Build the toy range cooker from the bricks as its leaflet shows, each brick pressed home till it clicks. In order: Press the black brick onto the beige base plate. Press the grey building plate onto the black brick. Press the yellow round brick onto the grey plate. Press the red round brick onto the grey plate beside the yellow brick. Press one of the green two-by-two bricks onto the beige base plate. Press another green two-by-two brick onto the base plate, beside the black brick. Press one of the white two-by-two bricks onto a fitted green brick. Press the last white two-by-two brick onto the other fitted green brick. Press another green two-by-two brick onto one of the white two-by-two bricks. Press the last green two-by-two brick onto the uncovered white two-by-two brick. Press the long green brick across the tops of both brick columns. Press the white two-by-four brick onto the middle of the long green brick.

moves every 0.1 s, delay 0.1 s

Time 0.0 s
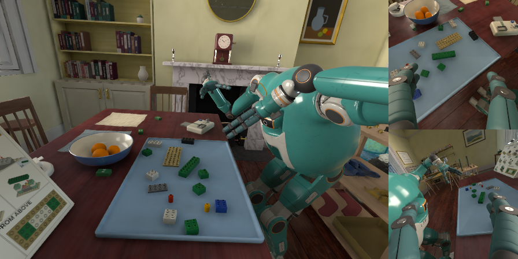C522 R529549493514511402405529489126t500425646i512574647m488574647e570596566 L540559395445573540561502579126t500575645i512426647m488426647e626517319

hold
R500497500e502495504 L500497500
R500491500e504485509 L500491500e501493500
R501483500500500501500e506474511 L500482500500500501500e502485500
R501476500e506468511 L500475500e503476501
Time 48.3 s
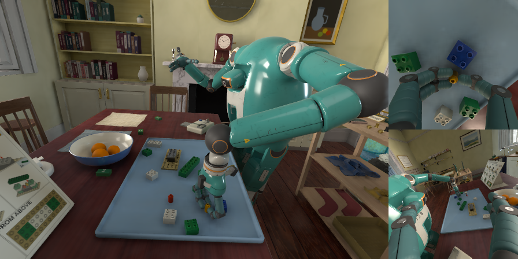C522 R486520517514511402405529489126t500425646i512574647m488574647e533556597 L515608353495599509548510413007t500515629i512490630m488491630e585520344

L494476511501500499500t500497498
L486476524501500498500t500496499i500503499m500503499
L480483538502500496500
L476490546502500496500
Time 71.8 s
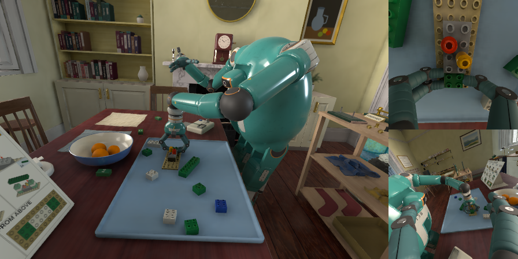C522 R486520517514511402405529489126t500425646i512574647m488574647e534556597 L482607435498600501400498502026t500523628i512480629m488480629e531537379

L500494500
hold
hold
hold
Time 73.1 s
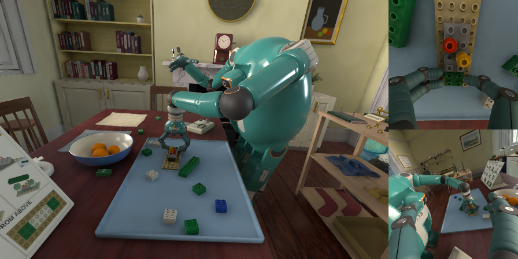C522 R486520517514511402405529489126t500425646i512574647m488574647e533556597 L482604435498600500400498502042t500531630i512472630m488472631e530535378

L505465489500495500500i500495502
L510466478500490499500t500501501
L515480466500487499500
L519495458500485499500
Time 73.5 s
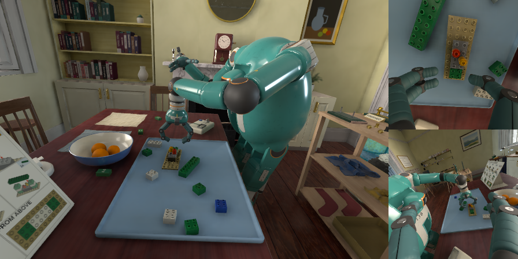C522 R486520517514511402405529489126t500425646i512574647m488574647e533556597 L486591426498600500401498490051t500535631i512467632m488467632e535528369

L521505454500485499500
L521508453500485499500
L521509453501485499500
L521508454500485500500
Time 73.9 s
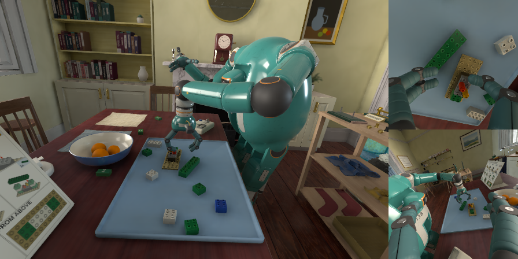C522 R486520517514511402405529489126t500425646i512574647m488574647e533556597 L495594406499600500405500468050t500534632i512467632m488467632e550526356

L521508454500485500500
L520508454500485499500
L519508455500485499500
L518508459500487500500
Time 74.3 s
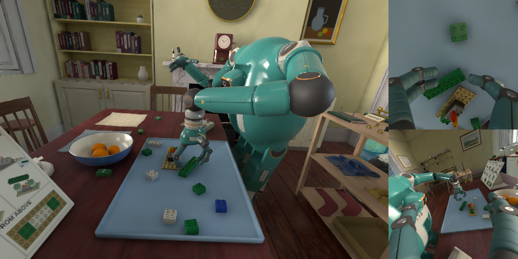C522 R486520517514511402405529489126t500425646i512574647m488574647e533556597 L504597386500600500415500447050t500534632i512467632m488467632e566522348

L516508466500489500500
L512509473500491499500
L508509482500494499500
L504510490499496500500
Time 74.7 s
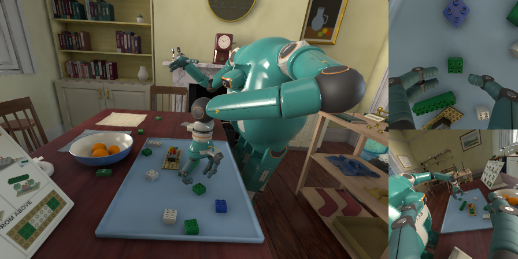C522 R486520517514511402405529489126t500425646i512574647m488574647e533556597 L509601374500600501423501436050t500534632i512467632m488467632e574519345

L502508496
L501505499
L500502500
hold
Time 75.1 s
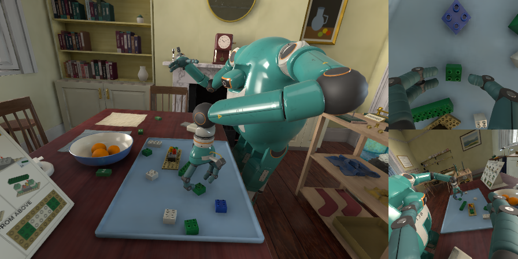C522 R486520517514511402405529489126t500425646i512574647m488574647e533556597 L510603373500600500424500435050t500534632i512467632m488467632e574520345

L500501500
hold
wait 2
L499506501501500500500t500495498i500505498m500505498
L499511501501499500500
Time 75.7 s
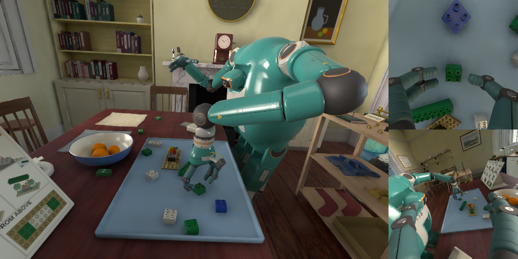C522 R486520517514511402405529489126t500425646i512574647m488574647e533556597 L510603373500600500424500435050t500534632i512467632m488467632e574520346

L500512500t500495498
L500509500t500498499i500505499m500505499e497501501
L500505500t500492500i500505500m500505500
L499502500t500493500i500505500m500505500
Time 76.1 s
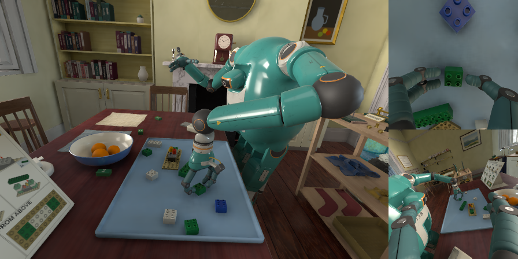C522 R486520517514511402405529489126t500425646i512574647m488574647e533556597 L510608373500600501425501434040t500529629i512472630m488472630e573522346

L500501500t500495500i500505500m500505500
Li500505500m500505500
Lt500504500i500505500m500505500
Lt500500498i500502499m500502499
Lt500492495i500506497m500506497
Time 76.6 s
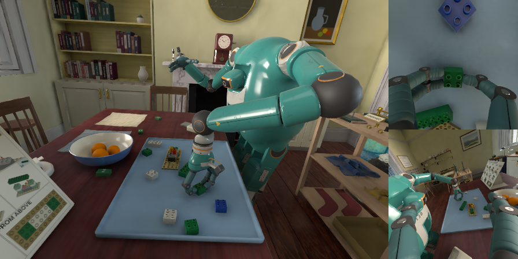C522 R486520517514511402405529489126t500425646i512574647m488574647e533556597 L509608373500600500425500434030t500526630i512479631m488479631e573522346

Lt500484492i500510495m500510495
Lt500484492i500511494m500511494
Lt500483492i500514494m500514494
hold
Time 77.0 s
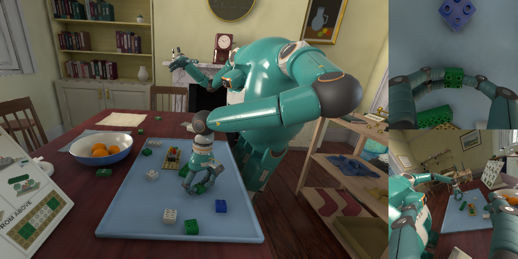C522 R486520517514511402405529489126t500425646i512574647m488574647e533556597 L509608373500600500425500434026t500523628i512480629m488479629e573522346

L500498501
L497488503500503500500
L493477508500506500500
L486479518500511500500
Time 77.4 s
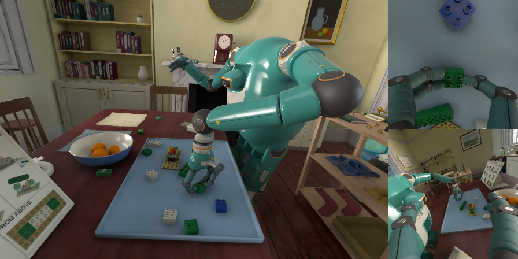C522 R486520517514511402405529489126t500425646i512574647m488574647e533556597 L508605374500600500423500436026t500523629i512480630m488480630e572520346

L480487526500516500500
L476495531500518500500
L475499532500518501500
L475501532500518501500
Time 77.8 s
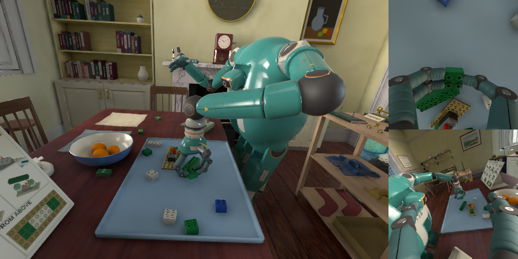C522 R486520517514511402405529489126t500425646i512574647m488574647e533556597 L500600385500600501410500456026t500523629i512480630m488480630e561524350

L476501532500518501500
L475501532500518501500
L476501531499518501500
L478502529499517501500
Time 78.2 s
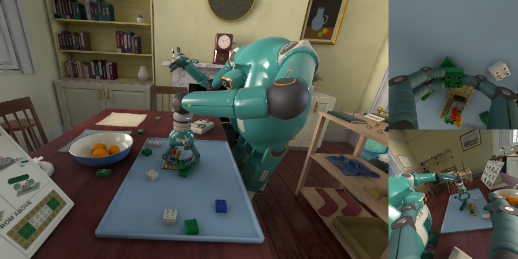C522 R486520517514511402405529489126t500425646i512574647m488574647e533556597 L489600399499600501402499481025t500523629i512480630m488480630e548528358

L481504525500514500500
L486507517500510500500
L492508510500506501500
L497508504
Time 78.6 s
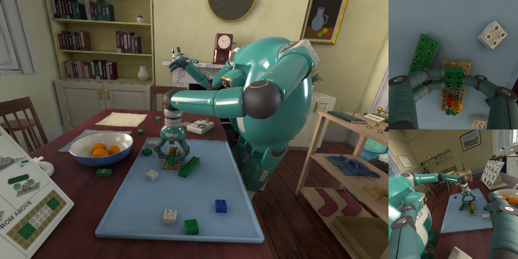C522 R486520517514511402405529489126t500425646i512574647m488574647e533556597 L482602408499600500400499500025t500523629i512480630m488480630e541531365

L499505501
L500503500500500500500
hold
hold
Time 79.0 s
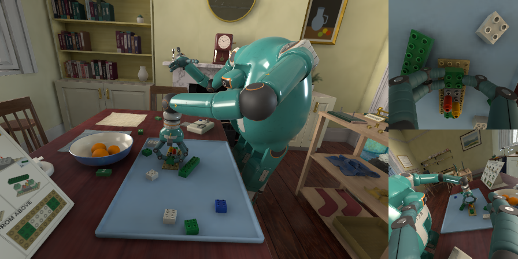C522 R486520517514511402405529489126t500425646i512574647m488574647e533556597 L481604409498600500400498501025t500523629i512480630m488480630e541531365

hold
L500502502500500499500
L501504504500501499500
L501504504
hold
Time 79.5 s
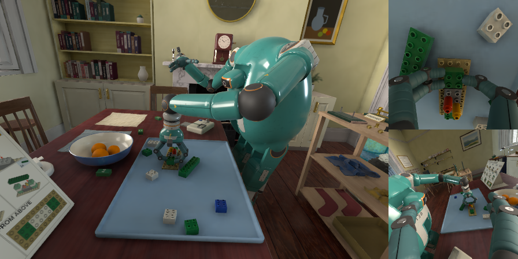C522 R486520517514511402405529489126t500425646i512574647m488574647e533556597 L482606410499600500400499502025t500523629i512480630m488480630e540532366

L500502500
L500503500
L500506500
L500509500
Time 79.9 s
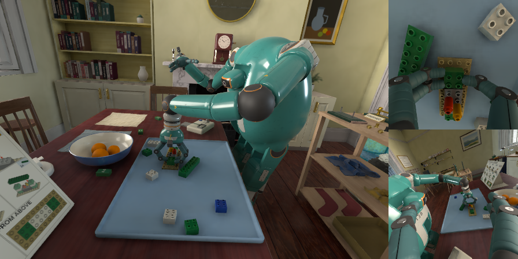C522 R486520517514511402405529489126t500425646i512574647m488574647e533556597 L482606410499600500400499502026t500523628i512480630m488480630e540533366

L500512500
L500513500
hold
L501511499
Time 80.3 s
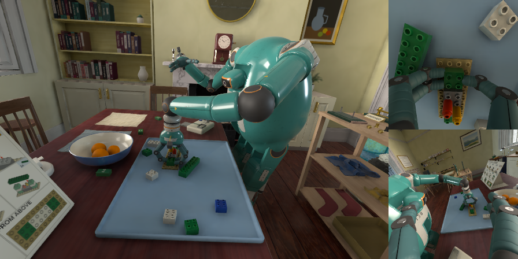C522 R486520517514511402405529489126t500425646i512574647m488574647e534556597 L481607410499600500400499502026t500522628i512479629m488479629e540533367

L501504499
L501497499
L501496499
hold
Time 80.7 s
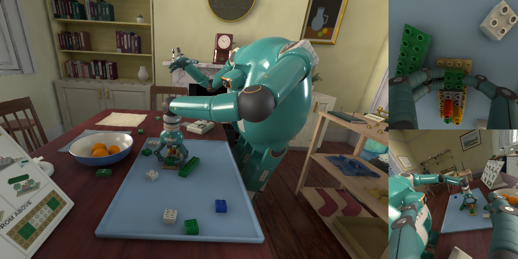C522 R486520517514511402405529489126t500425646i512574647m488574647e533556597 L482607410500600500400500502026t500523628i512480629m488480629e540533366

hold
hold
hold
L500502500t500487494i500511496m500511496
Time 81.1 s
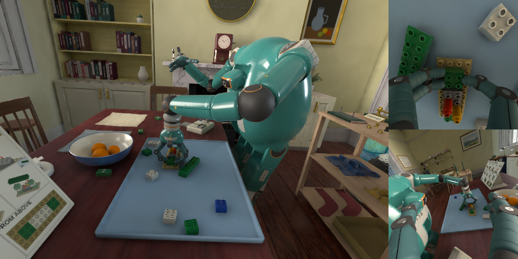C522 R486520517514511402405529489126t500425646i512574647m488574647e533556597 L482606410499600500400499502025t500523628i512480629m488480630e540533366

L500503500t500496498i500504499m500504499
Lt500501500i500499500m500499500
Lt500502500i500498500m500498500
L500499500t500503500i500497500m500497500
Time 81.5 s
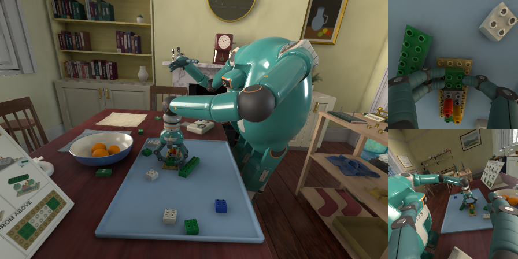C522 R486520517514511402405529489126t500425646i512574647m488574647e533556597 L482607410499600500400499502029t500525629i512479630m488478630e540533366

L500496500500499500500t500504500i500496500m500496500
L500487496500496500500t500510501i500490500m500490500
L501479490500492500500t500508501
L502482482500487500500t500505501
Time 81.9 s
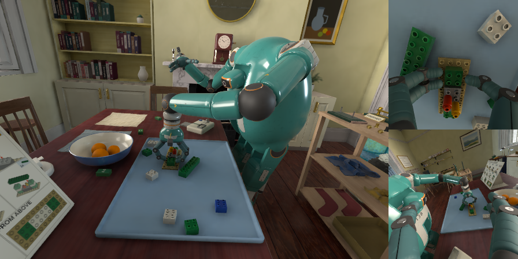C522 R486520517514511402405529489126t500425646i512574647m488574647e533556597 L482602408499600500400499496044t500532630i512471630m488471630e541530364

L503489476500483500500t500501500i500497500m500497500
L504495473500481499500
L504498472500481499500
L503499471500481500500
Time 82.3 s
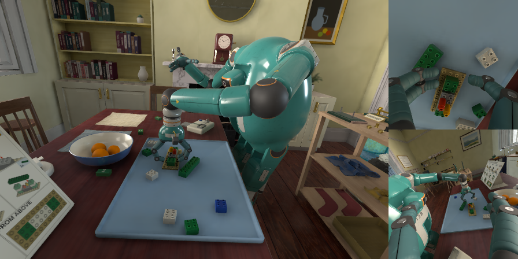C522 R486520517514511402405529489126t500425646i512574647m488574647e533556597 L483599397500600500405500470048t500534629i512468630m488468630e546528359

L503500471500481500500
L503500471500481500500
L503500472500481500500
L503500472500481500500
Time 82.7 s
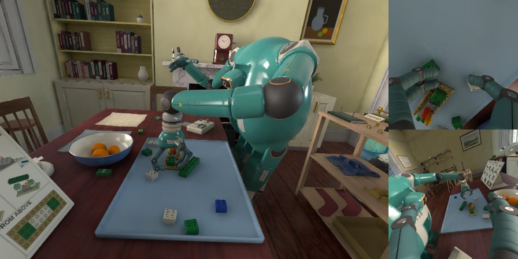C522 R486520517514511402405529489126t500425646i512574647m488574647e533556597 L485598385500600500417500444048t500533629i512468630m488468630e552526355

L503500471500481500500
L503500472500481500500
L503500472500481500500
L503500472500481500500
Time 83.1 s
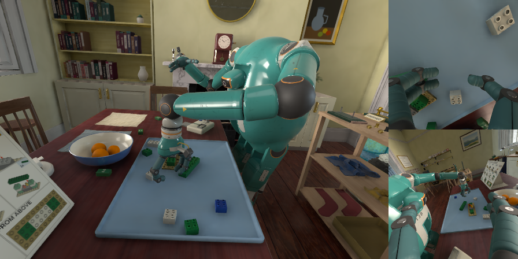C522 R486520517514511402405529489126t500425646i512574647m488574647e533556597 L486598373500600500436500423048t500533630i512468630m488468630e556525353

L503500471499481500500
L503500472500481500500
L503499472500481500500e505494496
L503500471500481499500
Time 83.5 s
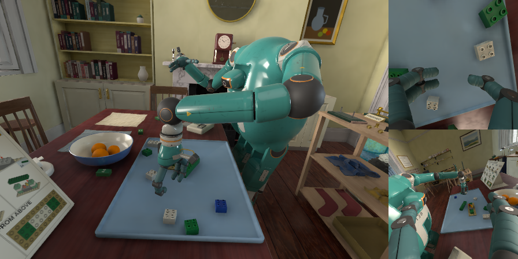C522 R486520517514511402405529489126t500425646i512574647m488574647e533556597 L487598360500600500461500408048t500533630i512468630m488468630e560524351

L503500471500481500500
L503501472500481500500
L503503473499482500500
L502506480500486500500
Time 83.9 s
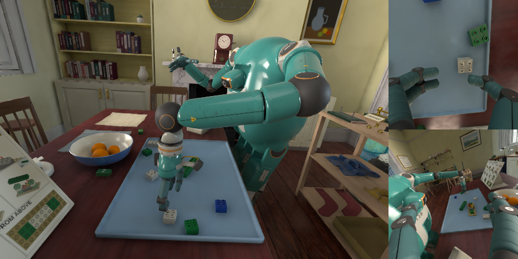C522 R486520517514511402405529489126t500425646i512574647m488574647e533556597 L488598348500600500488500401048t500533630i512468630m488468630e561523350

L501508487500491500500
L501508494500495500500
L501505498
L500503500
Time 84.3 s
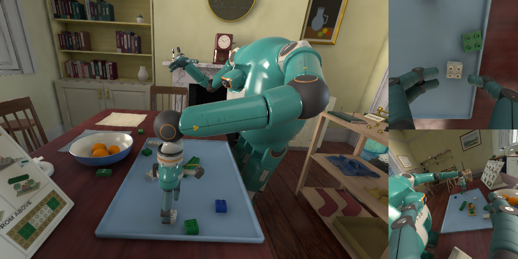C522 R486520517514511402405529489126t500425646i512574647m488574647e533556597 L489601345500600500497500400048t500533630i512468630m488468630e561525351

hold
hold
hold
L500506500500502500500t500495500i500505501m500505501
L500511500
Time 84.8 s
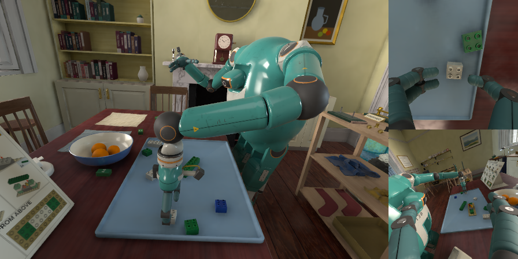C522 R486520517514511402405529489126t500425646i512574647m488574647e533556597 L489602345500600500497500400048t500533630i512468630m488468630e561525351

L500512500
L499509500t500494500i500505500m500505500
L500506500i500505500m500505500
L501503500500501500500i500505500m500505500
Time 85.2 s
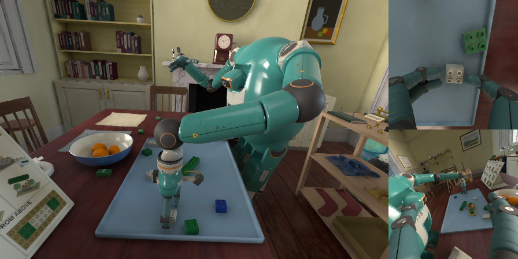C522 R486520517514511402405529489126t500425646i512574647m488574647e533556597 L489606345500600500495500400036t500527630i512474631m488474631e560527352

Lt500498500i500505500m500505500
L500500500t500498500i500505500m500505500
Lt500498500i500505500m500505500
Lt500502500i500505500m500505500
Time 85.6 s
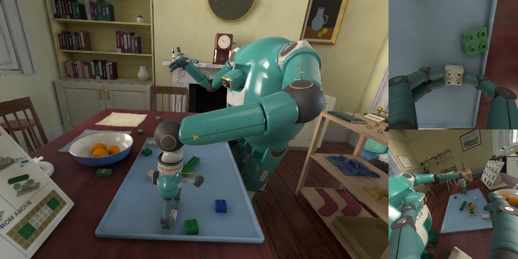C522 R486520517514511402405529489126t500425646i512574647m488574647e533556597 L489607345500600500494500400028t500524630i512479631m488479631e560527352

Lt500498498i500503498m500503498
Lt500497498i500502498m500502498
Lt500494498i500502499m500502499
L500499501500499500500
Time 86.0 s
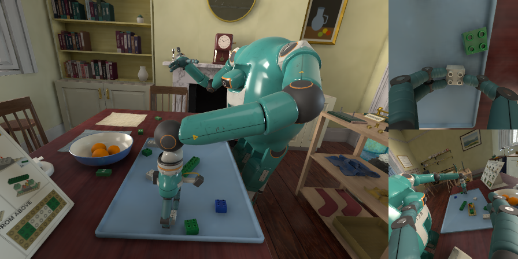C522 R486520517514511402405529489126t500425646i512574647m488574647e533556597 L489607345500600500494500400026t500525629i512481630m488481630e560527352

L499492507500495500500
L498485513500490500500i500503499m500503499
L497484520500485500500t500495498i500504498m500504498
L497489524500482500500
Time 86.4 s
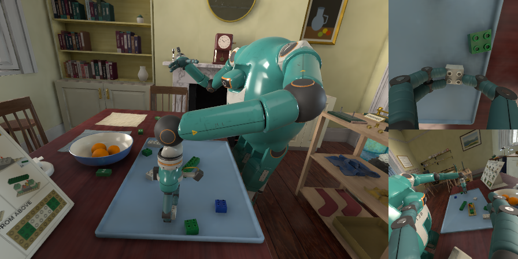C522 R486520517514511402405529489126t500425646i512574647m488574647e533556597 L488603348500600500505500400025t500523629i512481631m488481631e560526351

L497494527500481500500t500494498i500505498m500506498
L496496527500480500500
L496496527500480500500t500493497i500506498
L497496528500481500500e494500503
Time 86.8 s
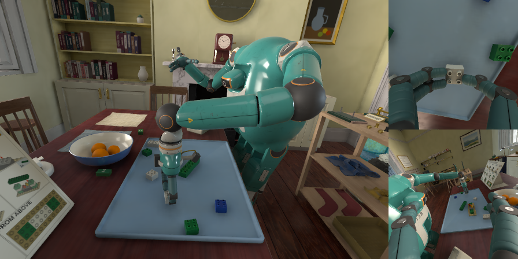C522 R486520517514511402405529489126t500425646i512574647m488574647e533556597 L487600360500600500533500406025t500523630i512481631m488481631e559526352

L497497528500481500500t500491496i500507497m500507497
L497497528501480500500
L497497527501480500500
L496496527500480500500t500489495i500509496m500509496
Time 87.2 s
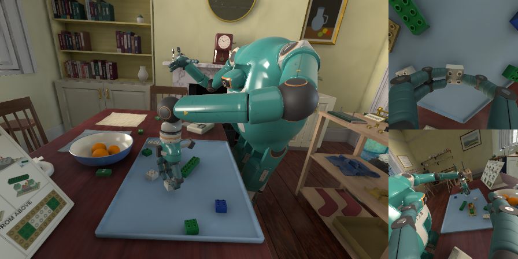C522 R486520517514511402405529489126t500425646i512574647m488574647e533556597 L486598372500600500559500419025t500523630i512481631m488481631e556528354

L496497527500481500500
L497497527500481500500
L497497528500480500500t500488494i500510496m500510496
L497496527500480500500
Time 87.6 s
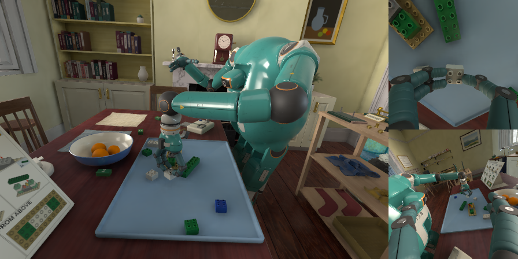C522 R486520517514511402405529489126t500425646i512574647m488574647e533556597 L484597383500600499579500439024t500523630i512482631m488482631e552530357

L497497527500481500500t500487493i500510495m500510495
L496497527500481500500
L496497528501480500500t500486492i500511494m500511494
L497496528501480500500
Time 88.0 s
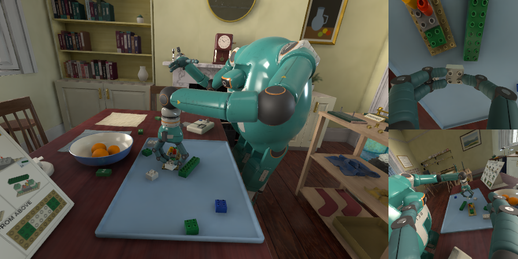C522 R486520517514511402405529489126t500425646i512574647m488574647e533556597 L482596395500600500593500464024t500523630i512482631m488482631e547533361

L497498527500480500500t500485491i500512494m500512494
L497500526500482500500
L498504521500486500500t500484491i500513494m500513494
L498506514500490500500e494504507
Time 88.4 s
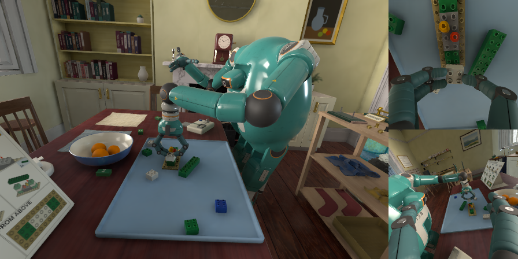C522 R486520517514511402405529489126t500425646i512574647m488574647e533556597 L481595407500600500600500491024t500523630i512482631m488482631e543537366

L499507507500495500500t500483490i500513493m500514493
L500505502
Lt500482489i500514493
L500501499
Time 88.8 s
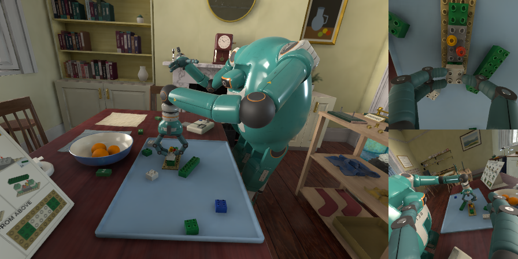C522 R486520517514511402405529489126t500425646i512574647m488574647e533556597 L481597409500600500600500498024t500523631i512482631m488482631e542538367

Lt500481488i500515492m500515492
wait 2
L500501502500500499500
L500502503501499498500
L499502503
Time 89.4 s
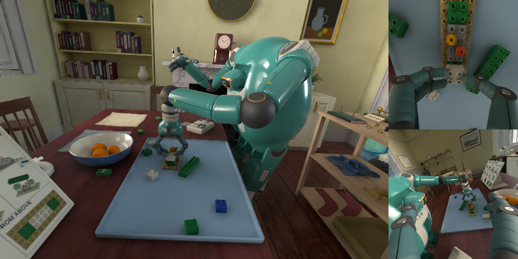C522 R486520517514511402405529489126t500425646i512574647m488574647e533556597 L481598410501600500600499498024t500523631i512482631m488482631e542538368

L499502502
L500502501
L501503500
L501505499
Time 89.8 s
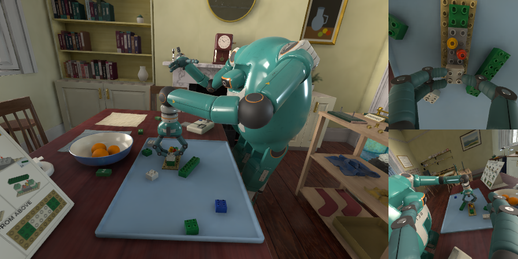C522 R486520517514511402405529489126t500425646i512574647m488574647e533556597 L481599410502600501600498498024t500523631i512482631m488482631e541538368

L501509499
L501513499
L501516499
L501516499
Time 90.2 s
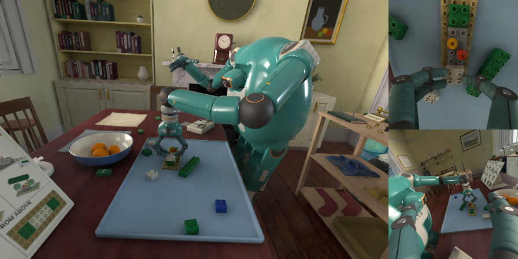C522 R486520517514511402405529489126t500425646i512574647m488574647e534556597 L481600410501600501600499498025t500524630i512482631m488482631e542539369

L501510499
L501503499
L501496499
L501495499
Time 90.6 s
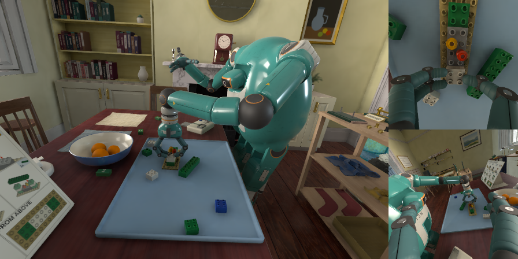C522 R486520517514511402405529489126t500425646i512574647m488574647e533556597 L481600410502600501600498498025t500524630i512482630m488482630e541539368

hold
hold
hold
hold
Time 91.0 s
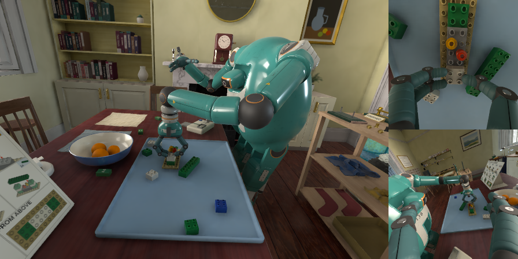C522 R486520517514511402405529489126t500425646i512574647m488574647e533556597 L481599410502600501600498498024t500524630i512482631m488482631e542539368

L500502500t500485492i500512494m500512494
L500504500t500495497i500504498m500504498
Lt500501500i500499500m500499500
Lt500502500i500498500m500498500
L500498500t500504500i500496500m500496500
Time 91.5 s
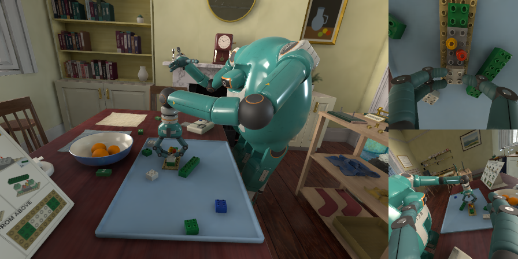C522 R486520517514511402405529489126t500425646i512574647m488574647e533556597 L481600410502600501600498498025t500524630i512482631m488482631e542539368

L500495500500501500500t500506500i500493500m500493500
L498488497500503500500t500509500i500487500m500487500
L495483493500505500500i500489500m500489500
L490487486500510500500t500504500
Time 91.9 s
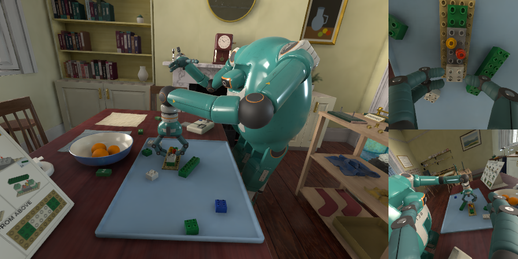C522 R486520517514511402405529489126t500425646i512574647m488574647e533556597 L480596409502600501600498496041t500531630i512473631m488473631e541536367

L487495481500515500500
L486501479500517500500
L485504478500517501500
L486506478500517501500
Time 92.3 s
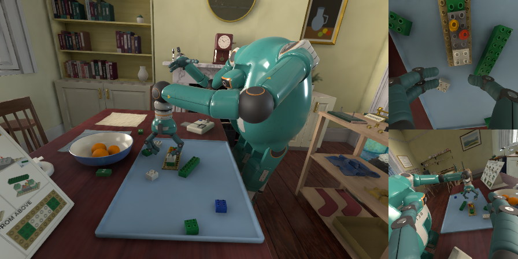C522 R486520517514511402405529489126t500425646i512574647m488574647e533556597 L475594401502600500597499474048t500534630i512468631m488468631e540533367

L486507479500517501500
L486508480500516501500
L487509482500515501500
L491510487499512500500
